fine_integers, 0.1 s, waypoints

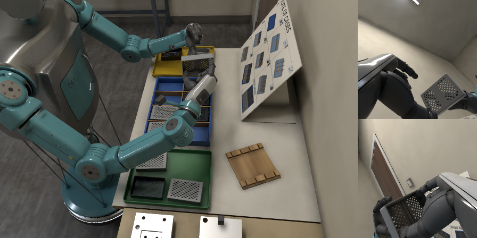R 585 -41 257, -22 97 -7, 88 23 42, 42, tips 16 5 124, 20 89 127, 6 35 75. L 572 49 259, 25 -97 -9, -5 8 -100, 51, tips 15 -1 124, 15 -92 126, 7 -43 74. Base. Camera 647 -716 826, -13 63 -76, 99 11 -8
58520,-4070,25669,-8005,-16415,-13250,4235,1625,458,12431,2025,8880,12686,564,3505,7499,57200,4876,25915,-3123,21940,-20165,5133,1517,-118,12414,1546,-9179,12551,657,-4323,7376,0,0,0

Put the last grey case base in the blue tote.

57193,-3281,24039,-8668,-17702,-12239,5355,1617,-309,12337,2035,9508,12601,563,3495,7498,56981,7750,24163,-4462,23112,-18751,5261,1535,-104,12409,1551,-9230,12548,658,-4328,7394,18,-1,0
